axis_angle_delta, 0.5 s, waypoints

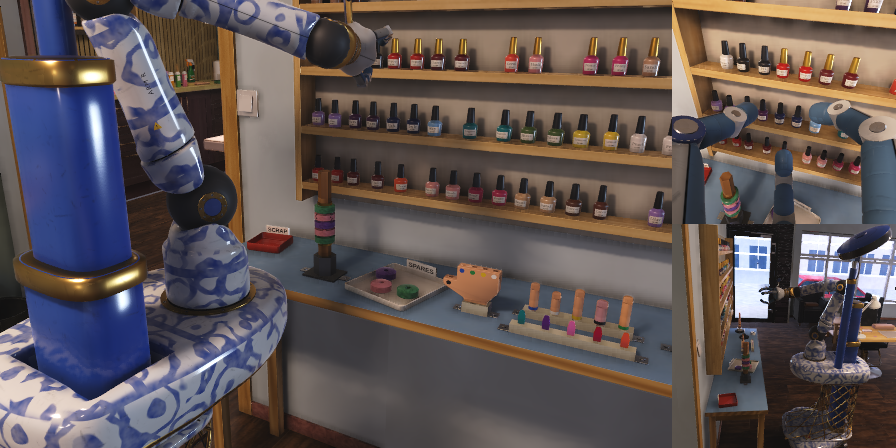R 433 -86 536, 96 27 -7, 22 -88 -43, 52, tips 0 -34 147, 29 17 146, -29 17 146. Base. Camera -583 -677 563, 80 52 -31, 55 -84 0

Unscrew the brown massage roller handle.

position: -0.1 -0.1 0.0; rotation: 0.75 -0.65 -0.09 0.1; gripper: 5.3; thumb: 0.0 0.0 0.0; index: 0.1 0.0 0.0; middle: -0.1 0.0 0.0
base: 1.9 3.2 0.0
